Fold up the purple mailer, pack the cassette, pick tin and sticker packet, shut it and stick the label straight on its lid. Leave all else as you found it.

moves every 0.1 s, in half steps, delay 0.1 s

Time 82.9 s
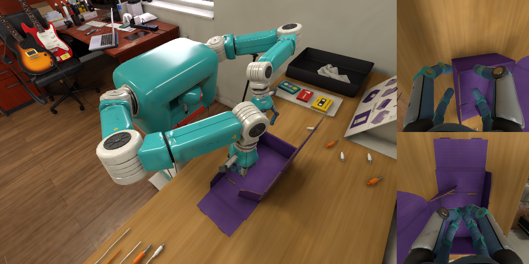C547 R525633331500600501500499600000t500495622i509500624m500507623r491500624e454583312 L559640387518595474598481500053t500533623i533500623m500466623r466500623e592586461

hold
Rt500499499i498500498m500500499r501500498
Rt500500498i493500496m500496497r506500496
hold
R499498504 L497498503
hold
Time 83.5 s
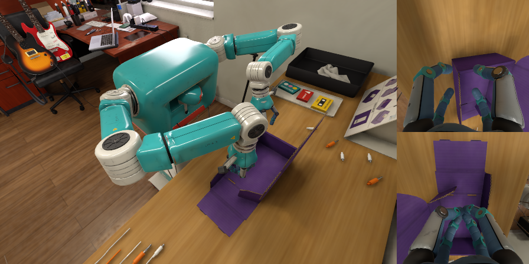C547 R525633331500600501499499600000t500493621i508500624m500507623r491500624e454583312 L559640388518595473598481500053t500533623i533500623m500466623r466500623e592586461

Rt500501500
hold
Rm500496498
R484506485t500496502i499500499m500501500r501500500 L501496482507500504500t500496500i496500500m500505500r505500500
R449522453503502497500t500473508i523500506m500525507r477500507 L507492442523500515500
R420538426506502494500t500444505i554500504m500556505r446500504 L510492411535498523500t500496500i496500500m500505500r505500500
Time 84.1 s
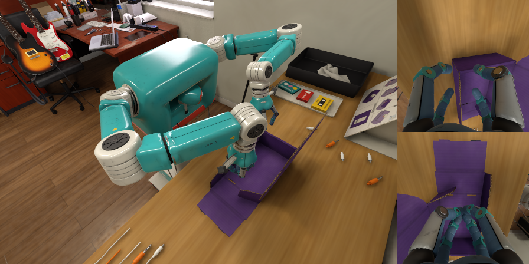C547 R524633330500600500499500600000t500493621i509500624m500507623r491500624e453583311 L559640387517595475598482500052t500532623i533500623m500467623r467500623e591586459

R411544414506502494500t500442500i563500498m500564499r437500498e389526466 L509504407535498523500t500496500i496500500m500505500r505500500
R415546430504500493500t500457494e394518478 L512526420526498518500t500496500i496500500m500505500r505500500
R427552465504500493500t500480494i524500493m500524493r476500493 L515562442514498510500t500496500i496500500m500505500r505500500
R439558496502500494500t500493497m500508496 L514588462t500496500i496500500m500505500r505500500
R452556519499500496500r498500498 L509594484t500496500i496500500m500505500r505500500
